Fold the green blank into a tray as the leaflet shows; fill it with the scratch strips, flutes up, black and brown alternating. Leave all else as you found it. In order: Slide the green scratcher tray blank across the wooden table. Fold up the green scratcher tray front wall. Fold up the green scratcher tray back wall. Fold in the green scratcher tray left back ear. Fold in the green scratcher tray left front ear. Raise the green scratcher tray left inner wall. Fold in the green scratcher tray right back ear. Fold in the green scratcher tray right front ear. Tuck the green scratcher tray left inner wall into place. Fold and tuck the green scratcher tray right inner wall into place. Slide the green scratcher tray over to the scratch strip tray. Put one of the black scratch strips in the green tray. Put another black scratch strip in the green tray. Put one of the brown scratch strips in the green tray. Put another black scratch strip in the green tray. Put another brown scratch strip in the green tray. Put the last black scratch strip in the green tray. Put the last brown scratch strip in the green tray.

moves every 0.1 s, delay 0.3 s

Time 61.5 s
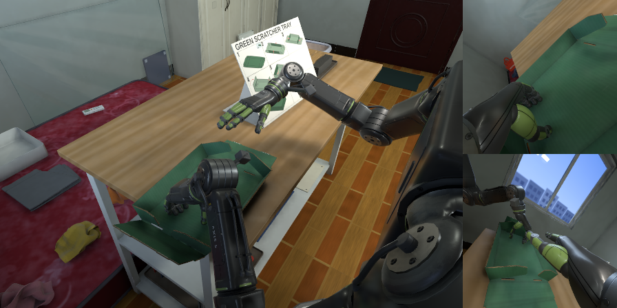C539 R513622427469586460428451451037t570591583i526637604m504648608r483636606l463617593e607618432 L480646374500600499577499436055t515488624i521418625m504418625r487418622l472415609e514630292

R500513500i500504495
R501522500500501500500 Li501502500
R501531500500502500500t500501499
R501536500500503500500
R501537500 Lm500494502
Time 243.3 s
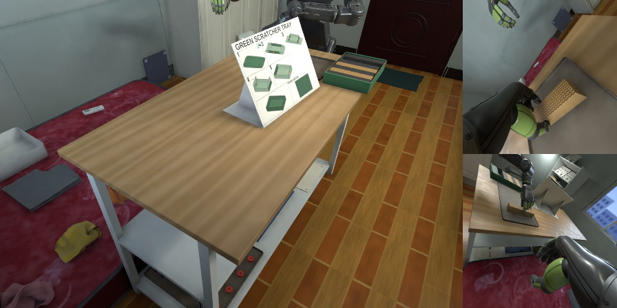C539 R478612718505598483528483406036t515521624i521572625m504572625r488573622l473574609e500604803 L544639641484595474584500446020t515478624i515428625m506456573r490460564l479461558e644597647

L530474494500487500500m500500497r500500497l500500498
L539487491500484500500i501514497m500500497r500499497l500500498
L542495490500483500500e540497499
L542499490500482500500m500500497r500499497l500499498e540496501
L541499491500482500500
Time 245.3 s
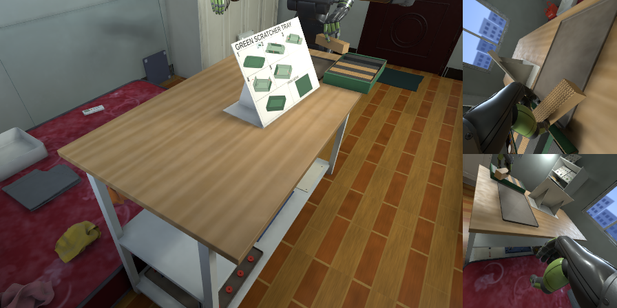C539 R478612718505598483528483406036t515521624i521572625m504572625r488573622l473574609e500604803 L622622625517595474584500555020t515477624i515429625m506455563r490457556l478458550e708578662

L541500490500483500500
L543502486500484500500t500486497
L542504483500488499500
L534505484500493499500
L524505487
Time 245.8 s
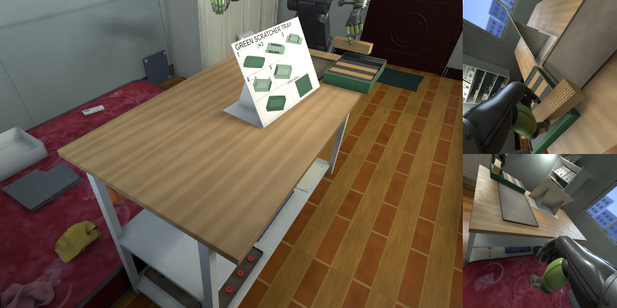C539 R478612718505598483528483406036t515521624i521572625m504572625r488573622l473574609e500604803 L646622620524595481561500579020t515477624i515429625m506455563r490457556l478458550e720567672

L512503492500500500500
hold
L500499500
hold
L499500500
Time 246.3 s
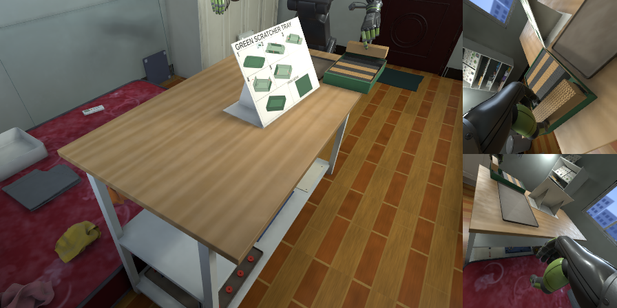C539 R478612718505598483528483406036t515521624i521572625m504572625r488573622l473574609e500604803 L659624614526595483554500584020t515477624i515429625m506455563r490457556l478458550e724559679

L497500496
L495500492500500501500
L492500487
L490501484500499502500
L489502483
L489501483499500501500
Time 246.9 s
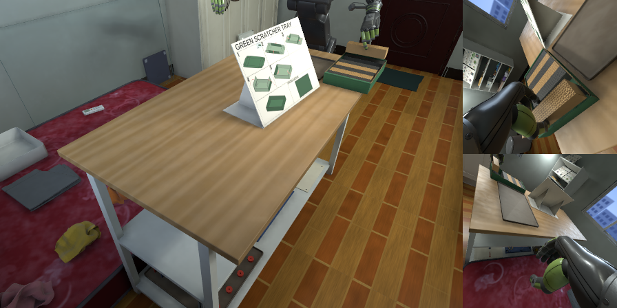C539 R478612718505598483528483406036t515521624i521572625m504572625r488573622l473574609e500604803 L658624612526595483554500584020t515477624i515429625m506455563r490457556l478458550e723560678

L491500486499500501500
L494501490
L497506495499500501500
L500511499
L501516501
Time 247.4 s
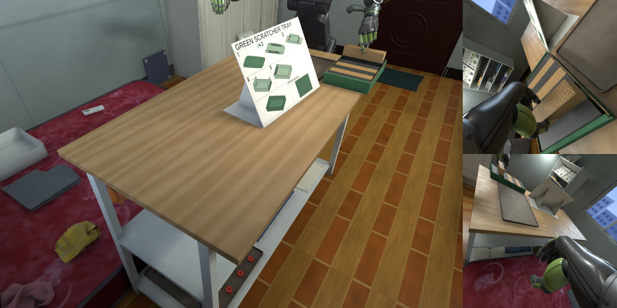C539 R478612718505598483528483406036t515521624i521572625m504572625r488573622l473574609e500604803 L653625603524596483553502585020t515477624i515429625m506455563r490457556l478458550e719568671

L500518500
L500516500
L500510500
L501504501
L500501501
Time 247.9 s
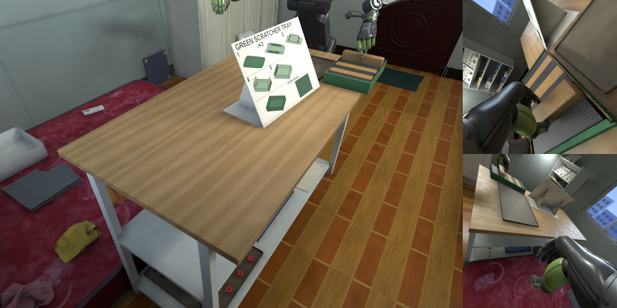C539 R478612718505598483528483406036t515521624i521572625m504572625r488573622l473574609e500604803 L652632602523596482554503584020t515477624i515429625m506455563r490457556l478458550e718571670

hold
hold
L500499500t501489498i501511498
Lt500496499i500504499
Lt500501500i500499500
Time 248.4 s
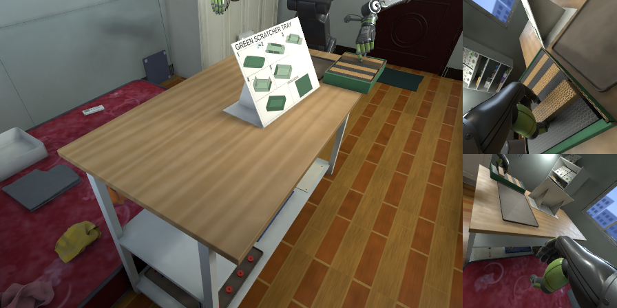C539 R478612718505598483528483406036t515521624i521572625m504572625r488573622l473574609e500604803 L652635602523596482554503584020t514477624i515429625m506455563r490457556l478458550e717572670

L501497500t500503500i500497500
L501491500t500504500i500497500
L500482502
L498472510501500499500m500500502r500501501l500501501
L493464519502500500500t501501500m500501506r500501502l501503503
L484461521502500503500t501501500i500499500r500502506l500501504
